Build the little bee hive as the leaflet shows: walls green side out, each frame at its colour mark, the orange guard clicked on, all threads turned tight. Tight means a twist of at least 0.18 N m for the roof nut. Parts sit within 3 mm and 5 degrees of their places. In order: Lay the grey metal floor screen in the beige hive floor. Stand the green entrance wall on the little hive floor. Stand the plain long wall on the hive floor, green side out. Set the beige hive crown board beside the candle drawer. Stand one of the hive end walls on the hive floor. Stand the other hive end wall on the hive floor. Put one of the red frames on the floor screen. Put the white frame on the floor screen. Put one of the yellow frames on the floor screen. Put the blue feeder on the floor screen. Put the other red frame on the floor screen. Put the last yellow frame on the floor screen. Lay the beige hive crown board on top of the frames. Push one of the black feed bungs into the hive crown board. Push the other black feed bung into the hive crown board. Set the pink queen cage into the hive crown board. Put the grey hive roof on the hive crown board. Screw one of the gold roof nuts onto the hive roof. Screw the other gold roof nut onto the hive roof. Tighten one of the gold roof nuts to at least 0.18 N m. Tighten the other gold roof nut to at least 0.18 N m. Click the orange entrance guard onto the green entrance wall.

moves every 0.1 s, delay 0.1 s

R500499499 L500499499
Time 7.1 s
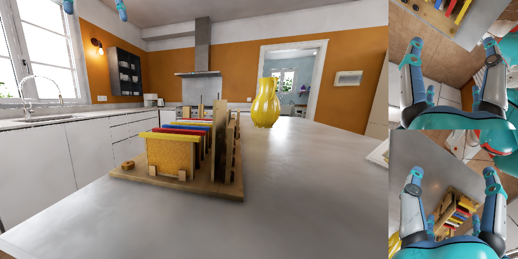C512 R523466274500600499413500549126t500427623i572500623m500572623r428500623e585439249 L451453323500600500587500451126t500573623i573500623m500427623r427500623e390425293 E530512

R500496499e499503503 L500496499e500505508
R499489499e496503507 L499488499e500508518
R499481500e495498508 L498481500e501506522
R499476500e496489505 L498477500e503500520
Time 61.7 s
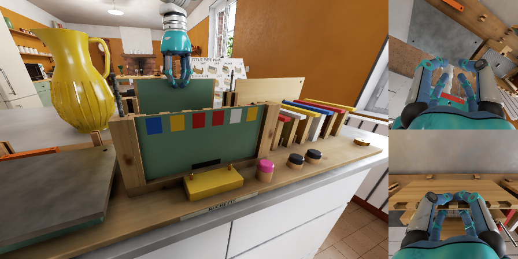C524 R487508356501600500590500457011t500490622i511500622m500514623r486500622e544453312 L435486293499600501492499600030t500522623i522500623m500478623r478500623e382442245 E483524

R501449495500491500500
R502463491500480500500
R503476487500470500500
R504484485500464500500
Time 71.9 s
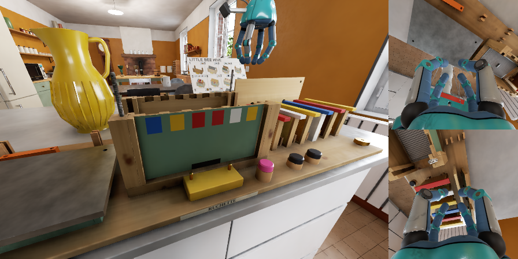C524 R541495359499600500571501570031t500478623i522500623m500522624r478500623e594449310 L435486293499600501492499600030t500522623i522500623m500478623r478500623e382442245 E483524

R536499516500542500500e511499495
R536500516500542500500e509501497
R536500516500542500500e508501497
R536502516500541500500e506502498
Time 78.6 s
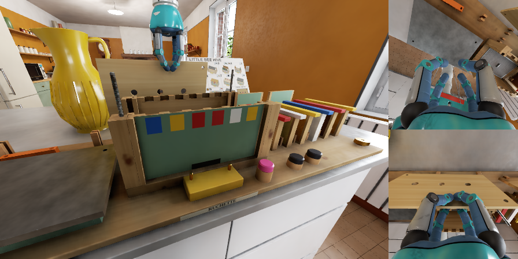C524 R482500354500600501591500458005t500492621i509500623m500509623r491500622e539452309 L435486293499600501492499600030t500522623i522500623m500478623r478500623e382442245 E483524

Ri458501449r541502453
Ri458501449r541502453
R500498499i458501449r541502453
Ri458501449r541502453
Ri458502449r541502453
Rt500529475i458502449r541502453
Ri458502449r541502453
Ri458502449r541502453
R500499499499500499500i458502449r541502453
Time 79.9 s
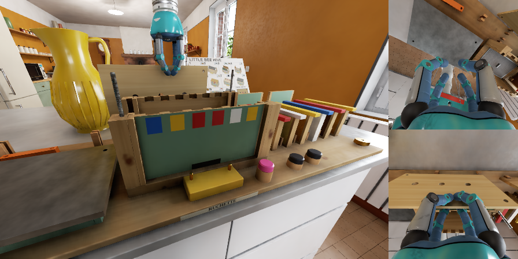C524 R482502354502600498591497459005t500492621i509500623m500509623r491500622e537454309 L435486293499600501492499600030t500522623i522500623m500478623r478500623e382442245 E483524

Ri458502448r541502453
R501498498500500500500i458502448r541502453
Ri458502448r541502453
R500498499i458502448r541502453
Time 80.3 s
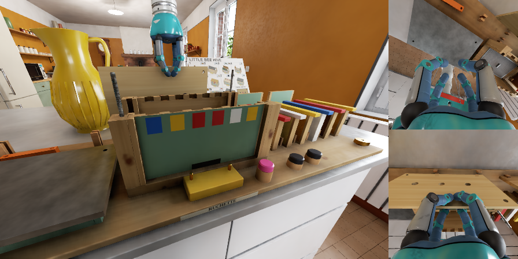C524 R482503354504600496591494459005t500492621i509500623m500509623r491500622e534454308 L435486293499600501492499600030t500522623i522500623m500478623r478500623e382442245 E483524

Ri458502448m500457447r541502453
Ri458502448r541502453
Ri458502448r541502453
Rt500528476i458502448r541502453
Ri458502448r541502453
R500499499i458502448r541502453
R500500499i458502448r541502453
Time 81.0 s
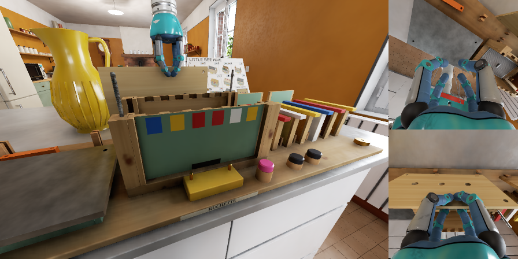C524 R482503354504600496591494459005t500492621i509500623m500509623r491500622e534455308 L435486293499600501492499600030t500522623i522500623m500478623r478500623e382442245 E483524

R500502499i458502448r541502453
R500503499i458502448r541502453
R501505499i458502448r541502453
R501504499i458502448r541502453
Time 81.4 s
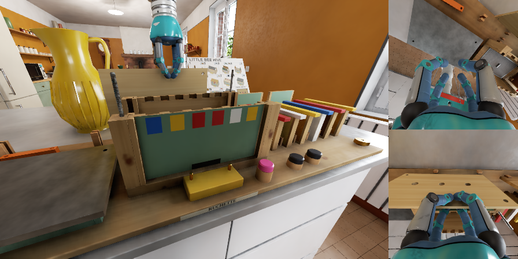C524 R482504354504600496591494459005t500492621i509500623m500509623r491500622e534455308 L435486293499600501492499600030t500522623i522500623m500478623r478500623e382442245 E483524

R501502499500500501500i458502448r541502454
R500500498t500528477i458502448r541502454
Ri458502448r541502454
R500498499i458502448r541502454
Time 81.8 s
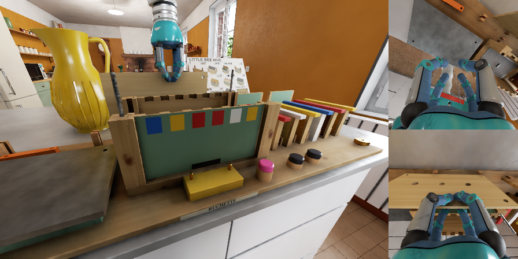C524 R482506354504600496591495459005t500492621i509500623m500509623r491500622e536456309 L435486293499600501492499600030t500522623i522500623m500478623r478500623e382442245 E483524

Ri458502448r541502454
Ri458502448r541502454
Ri458502448r541502454
Ri458502447r541502453
Ri458502447r541502453
Ri458502447r541503453
R501500499i458502447r541503453
R501504499i458502447m500457446r541503453
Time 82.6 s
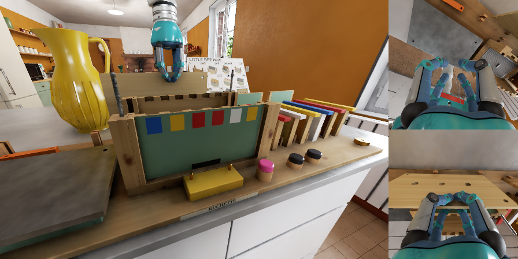C524 R482507354504600496591495459005t500492621i509500623m500509623r491500622e536456309 L435486293499600501492499600030t500522623i522500623m500478623r478500623e382442245 E483524

R501507499i458502447r541503453
R500507499i458502447r541503453
R500506499i458502447r541503453
R501504499i458502447r541503453
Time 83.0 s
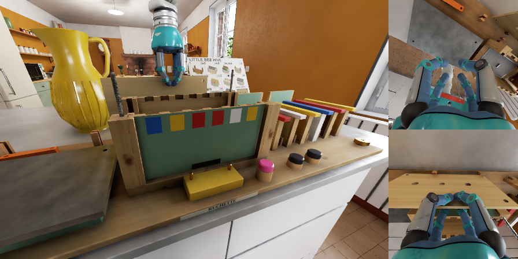C524 R482510354504600496591495459005t500492621i509500623m500509623r491500622e536458309 L435486293499600501492499600030t500522623i522500623m500478623r478500623e382442245 E483524

R501502499t500527478i458502447r541503453
Ri458502447r541503453
Ri458502447r541503453
Ri458502447r540503453
Ri458502447r540503453
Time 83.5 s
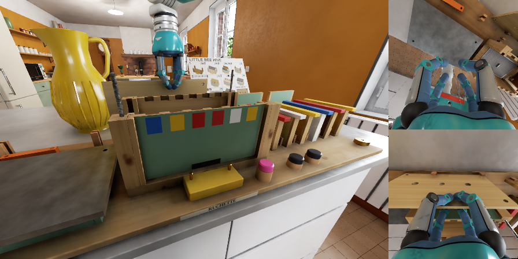C524 R482511354504600496591495459005t500492621i509500623m500509623r491500622e537458310 L435486293499600501492499600030t500522623i522500623m500478623r478500623e382442245 E483524

Rt500515491i471502478m501471478r526502481
Rt500499500i499500500m500499500r501500500
Rt500499500i501500500m500501500r499500500
Rt500498500i503500500m500503500r497500500
Rt500497499i503500499m500503499r497500499
Rt500492499i510500499m500509499r492500499
Rt500487500i513500499m500512499r488500500
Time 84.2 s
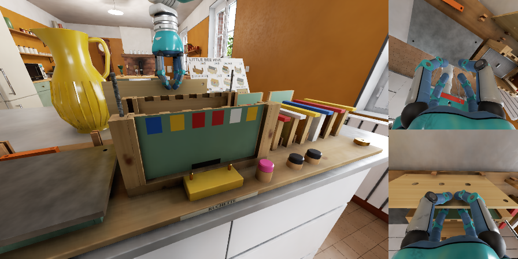C524 R482511354504600496591495459012t500488622i512500623m500513623r487500623e537458310 L435486293499600501492499600030t500522623i522500623m500478623r478500623e382442245 E483524

Rt500489501i511500500r490500501
Rt500495501i505500501m500505500r494500501
Rt500500501
R500490499
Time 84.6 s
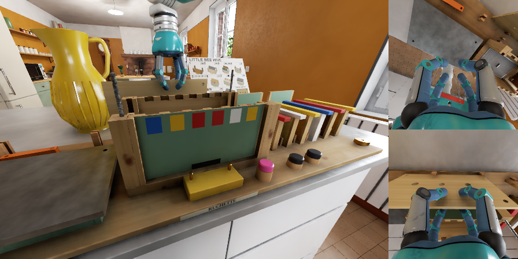C524 R482511354504600496591495459034t500476622i523500623m500523623r477500623e537458310 L435486293499600501492499600030t500522623i522500623m500478623r478500623e382442245 E483524

R500474499
R503467499
R508473500
R520484505
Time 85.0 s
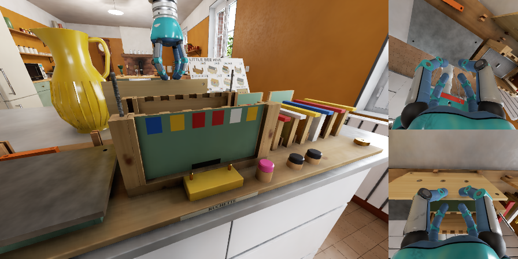C524 R483503354504600496591495460032t500477623i523500623m500523623r477500623e536455309 L435486293499600501492499600030t500522623i522500623m500478623r478500623e382442245 E483524

R535494510
R548499513501500501500
R556501514
R560502515501501501500
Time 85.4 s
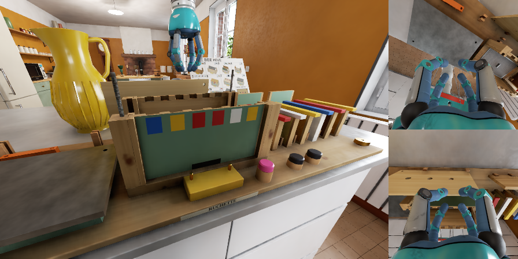C524 R496500358503600497591496459032t500477623i523500623m500523623r477500623e550451313 L435486293499600501492499600030t500522623i522500623m500478623r478500623e382442245 E483524

R561502516
R561502516501500500500e547496498
R560502516502500501500e543497497
R557509515
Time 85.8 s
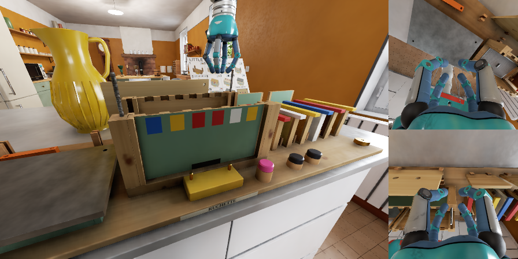C524 R522501366502600498591497459032t500477623i523500623m500523623r477500623e572451315 L435486293499600501492499600030t500522623i522500623m500478623r478500623e382442245 E483524

R550523513
R538529510500501500500
R522523506
R510513502501500500500
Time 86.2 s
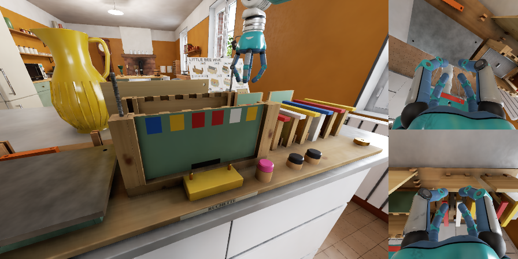C524 R543510372501600499591499458032t500477623i523500623m500523623r477500623e586454314 L435486293499600501492499600030t500522623i522500623m500478623r478500623e381442245 E483524

R503504499
hold
hold
hold
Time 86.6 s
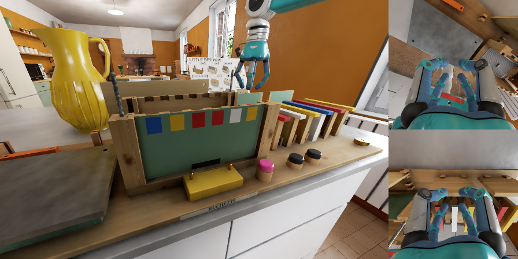C524 R546514373501600500591499458032t500477623i523500623m500523623r477500623e588456314 L435486293499600501492499600030t500522623i522500623m500478623r478500623e382442245 E483524

hold
R500502499t500502499i496500498m500498499r503500499
R500507499t500508497i489500495m500490496r510500496
R500515499t500503499i495500499m500497499r504500499
R501520499500501500500t500507497i489500496m500490496r511500496
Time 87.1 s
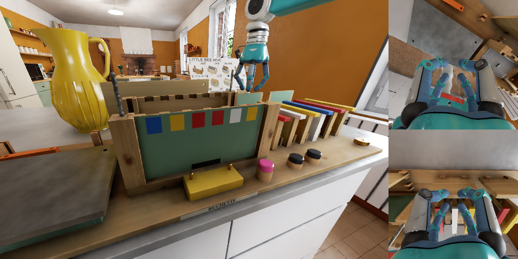C524 R546516373501600500591499458024t500482621i517500621m500519621r482500621e588457314 L435486293499600501492499600030t500522623i522500623m500478623r478500623e382442245 E483524

R501518499t500496502i506500503m500504503r495500503
R500511499
R500505499i509500503m500507503r492500503
Ri504500501m500503501r496500501
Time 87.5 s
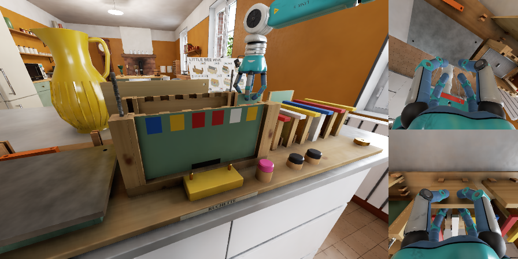C524 R546523373501600500590499457027t500480623i520500623m500520623r480500623e589461314 L435486293499600501492499600030t500522623i522500623m500478623r478500623e382442245 E483524

Rr499500500
hold
hold
hold
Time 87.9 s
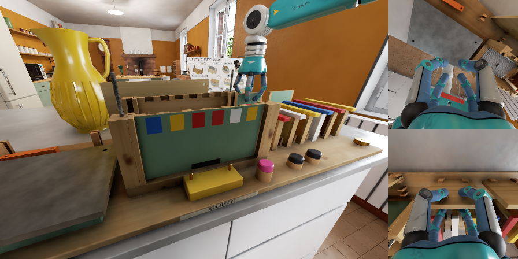C524 R546524373501600500590499457030t500479623i522500623m500522623r478500623e589461314 L435486293499600501492499600030t500522623i522500623m500478623r478500623e382442245 E483524

Rt500503500i497500500m500498500r503500500
Rt500505500i495500500m500495500r505500500
Rt500505500r505500500
Rt500505500i495500500m500495500r506500500
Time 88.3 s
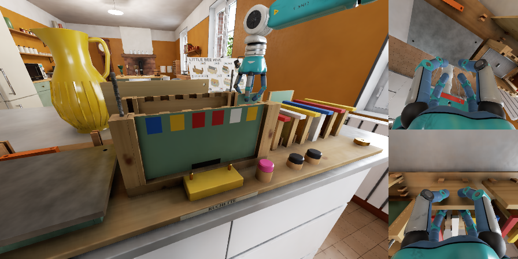C524 R546523373501600500590499457024t500482623i519500623m500519623r481500623e589461314 L435486293499600501492499600030t500522623i522500623m500478623r478500623e382442245 E483524

Rt500505500i495500500m500495500r506500500
Rt500505500i495500500m500495500r506500500
Rt500501500i495500500m500495500r502500500
Rt500504498i495500498m500495498r506500497
Rt500514492i481500489m500481489r521500488
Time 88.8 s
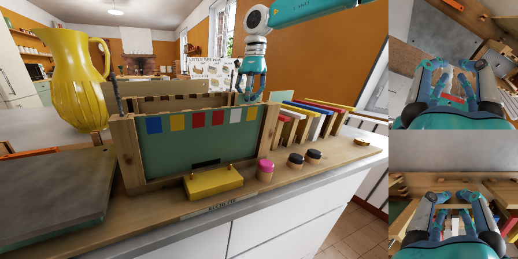C523 R546523373501600500590499457016t500486624i515500624m500515624r485500624e589461314 L435486293499600501492499600030t500522623i522500623m500478623r478500623e382442245 E483524

Rt500523485i469500477m500469477r532500476
Rt500527480i465500470m500465470r536500469
R500495499t500525481i467500471m500466471r535500470
R500490499i467500472
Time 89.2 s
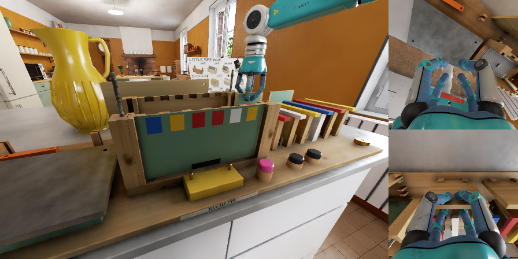C524 R546523373501600499590499457011t500489622i512500622m500513623r487500623e589461314 L435486293499600501492499600030t500522623i522500623m500478623r478500623e382442245 E483524

R500476499t500524482
R500462499
R500448499
R500440499501500500500
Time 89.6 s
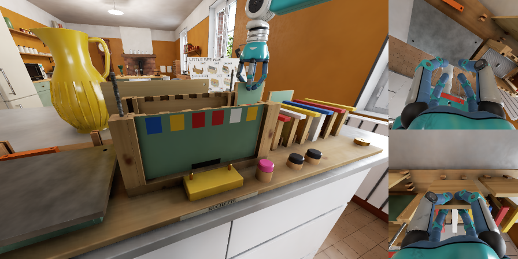C524 R546512373501600499590499457011t500489622i512500622m500513623r487500623e589457314 L435486293499600501492499600030t500522623i522500623m500478623r478500623e382442245 E483524

R499437499
R499437499
R497441497500501500500
R492446493500504500500
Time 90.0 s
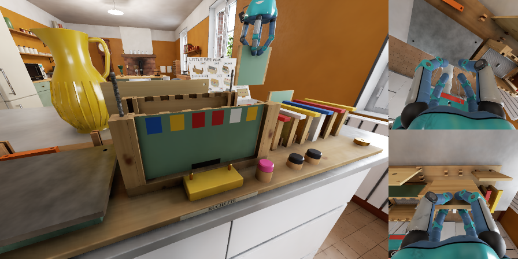C524 R546485373501600500590500457011t500489622i512500622m500513623r487500623e584446312 L435486293499600501492499600030t500522623i522500623m500478623r478500623e382442245 E483524

R482460484500511500500
R470475474500518500500
R461487467499523500500
R455493463500526500500e493488495
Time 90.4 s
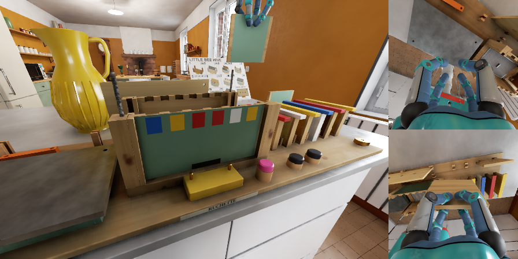C524 R536471365501600500580500440011t500489622i512500622m500513623r487500623e579438310 L435486293499600501492499600030t500522623i522500623m500478623r478500623e382442245 E483524

R452496460500528500500e490487495
R452496459500529500500
R452496460499529501500
R452497460499529501500
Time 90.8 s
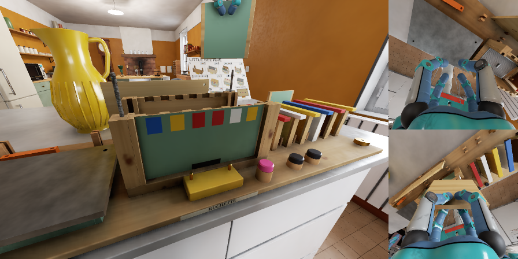C523 R515469348501600500549500413011t500489622i512500622m500513623r487500623e574433308 L435486293499600501492499600030t500522623i522500623m500478623r478500623e382442245 E483524

R452497460500529500500t500523484
R453496460500529500500
R453496461500529500500
R453497461499529500500
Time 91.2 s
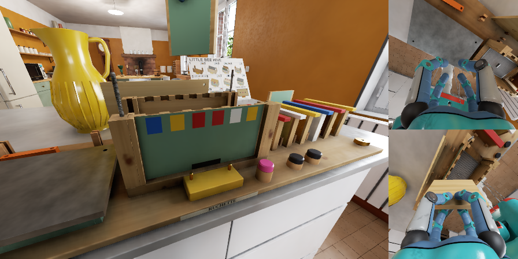C524 R494469331501600500508500400011t500489622i512500622m500513623r487500623e563428306 L435486293499600501492499600030t500522623i522500623m500478623r478500623e382442245 E483524

R453498461499529500500
R454500462500528500500
R463511469500522500500
R475525478500516501500
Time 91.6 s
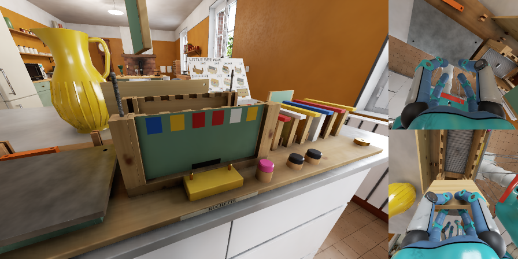C523 R474469315502600499468500405011t500489622i512500622m500513623r487500623e546425300 L435486293499600501492499600030t500522623i522500623m500478623r478500623e382442245 E483524

R487535488500509500500
R495538495500504500500e497511506
R499530498e501508506
R501517499
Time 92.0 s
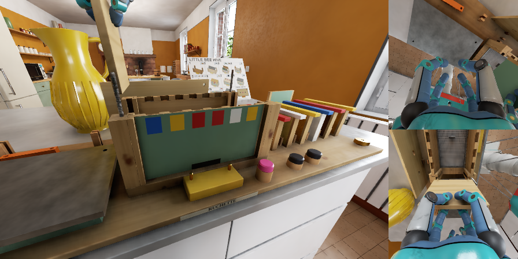C524 R469485310502600499457500410011t500489622i512500622m500513623r487500623e540428300 L435486293499600501492499600030t500522623i522500623m500478623r478500623e382442245 E483524

R501507499
hold
hold
R501498499
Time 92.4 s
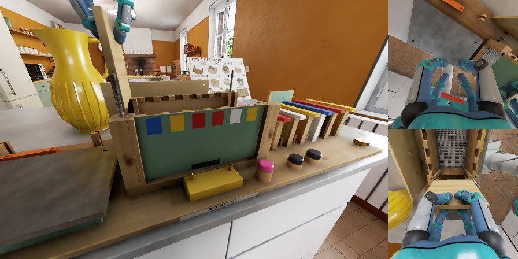C524 R469488310501600499457500410011t500489622i512500622m500513623r487500623e541430301 L435486293499600501492499600030t500522623i522500623m500478623r478500623e382442245 E483524

Rm499466470
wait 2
R500499500499500501500
R501500501497499501500
R501501502496499501500
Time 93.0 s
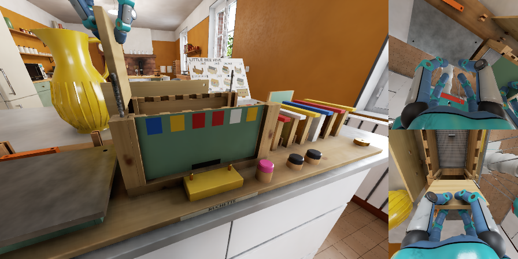C523 R469488310501600498457499410011t500489622i512500622m500513623r487500623e541430301 L435486293499600501492499600030t500522623i522500623m500478623r478500623e382442245 E483524

R500502502497500500500
R500502501498500500500
R500501501
R500500501
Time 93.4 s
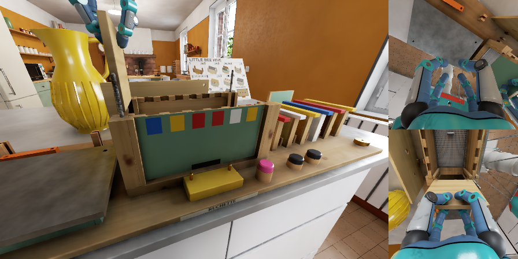C524 R469490311500600494457494410011t500489622i512500622m500513623r487500623e541432303 L435486293499600501492499600030t500522623i522500623m500478623r478500623e382442245 E483524

R500501499502500500500
R500502498503500501500
R501501497503500501500
R501500497
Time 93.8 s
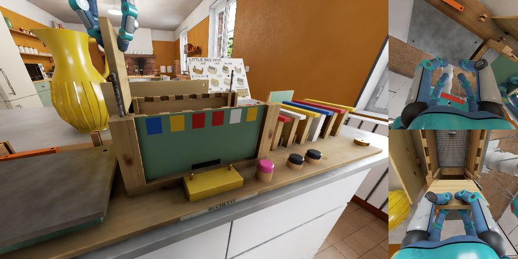C524 R469491311500600496458496410011t500489622i512500622m500513623r488500623e541432303 L435486293499600501492499600030t500522623i522500623m500478623r478500623e382442245 E483524

hold
Rm499465469
Rm499465469
Rm499465470
Rm499465470
Rm499465469
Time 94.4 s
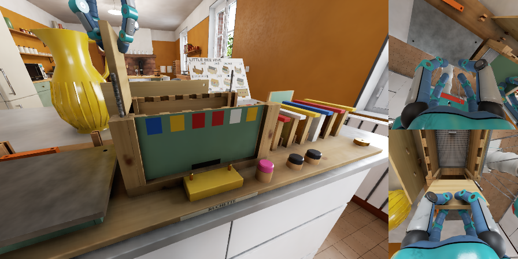C524 R469491311499600497458497410011t500489622i512500622m500513623r488500623e542432303 L435486293499600501492499600030t500522623i522500623m500478623r478500623e382442245 E483524

Rm499465469
R501499499m499465469
R501500499m499465469
R501503499m499465469
R500510499m499465469
R500517499m499465469
R501524499501500501500m499465469
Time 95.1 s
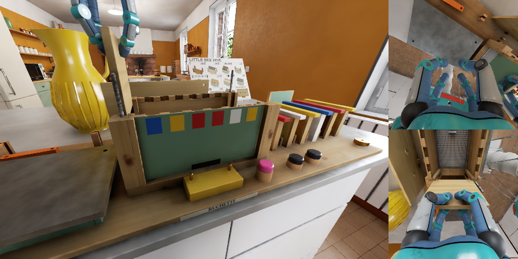C523 R470494311499600497458497410011t500489622i512500622m500513623r488500623e542433303 L435486293499600501492499600030t500522623i522500623m500478623r478500623e382442245 E483524

R501529499t499522485m499465469
R501530499m499465469
R501530499501500500500m499465469
R501527499m499465469
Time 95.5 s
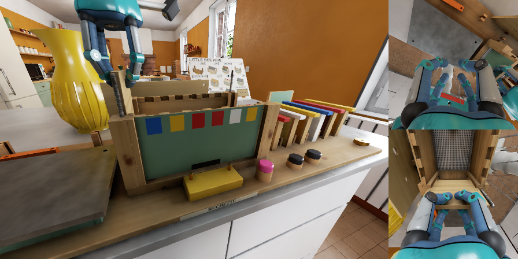C523 R470506311499600497458497410011t500489622i512500622m500513623r488500623e542438306 L435486293499600501492499600030t500522623i522500623m500478623r478500623e382442245 E483524

R501522499m499465469
R501516499m499465469
R501511499m499465469
R501507499m498465469
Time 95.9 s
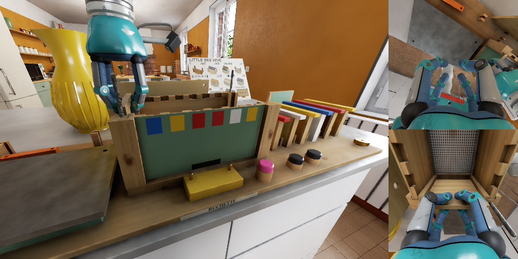C524 R470516310498600498458498409011t500489622i512500622m500513623r488500623e541442307 L435486293499600501492499600030t500522623i522500623m500478623r478500623e382442245 E483524

R501504499m498465469
R501501500m498465469
R501500500m498465469
Rm498465469
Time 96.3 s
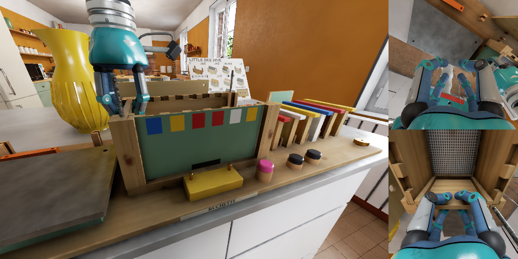C523 R470519310498600498458498409012t500488622i512500622m500513623r487500623e540444308 L435486293499600501492499600030t500522623i522500623m500478623r478500623e382442245 E483524

Rm498465469
Rt500517489i473500480m499471478r528500479
Rt500506497i490500495m499489494r511500495
Rt500499500i501500500m500501500r499500500
Rt500498500i502500500m500502500r498500500
Rt500497500i503500500m500503500r497500500
Rt500496500i504500500m500504500r496500500
Rt500493500i508500500m500506500r493500500
Rt500494500m500507499r493500499
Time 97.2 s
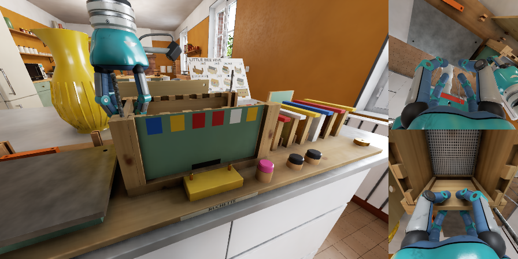C524 R470519311499600498458498409020t500484623i516500623m500517623r483500623e540444308 L435486293499600501492499600030t500522623i522500623m500478623r478500623e382442245 E483524

Ri505500501m500505500r495500500
Rm500502500r498500500
R500497499t500499501
R500490499r501500500
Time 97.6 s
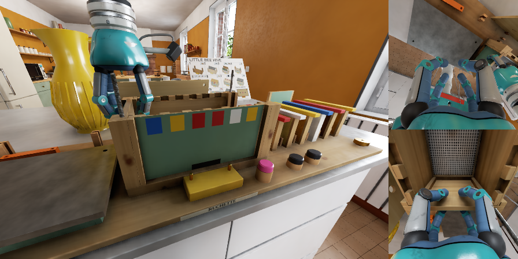C524 R470519311499600498458498409031t500479623i522500623m500522623r478500623e540444308 L435486293499600501492499600030t500522623i522500623m500478623r478500623e382442245 E483524

R500479499
R500462499
R501450499501499500500
R506455502500497500500
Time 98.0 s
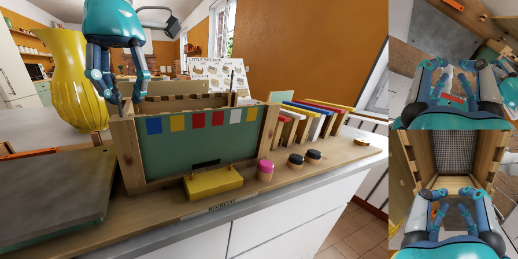C524 R470508311498600499458498409031t500478623i522500623m500522623r478500623e542440306 L435486293499600501492499600030t500522623i522500623m500478623r478500623e382442245 E483524

R513468507500495500500
R526483516500490500500
R538493524501485500500
R546497529501482500500
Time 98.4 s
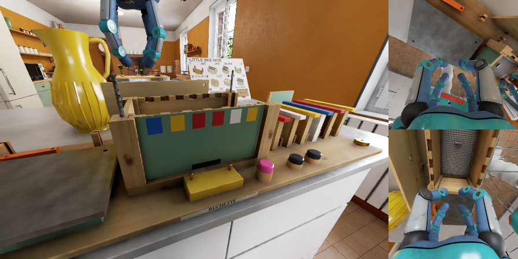C523 R478496316498600499469498405031t500478623i522500623m500522623r478500623e548434306 L435487293499600501492499600030t500522623i522500623m500478623r478500623e382442245 E483524

R549497531500480500500
R550497532500480499500
R550497532501480499500
R550497532501480500500
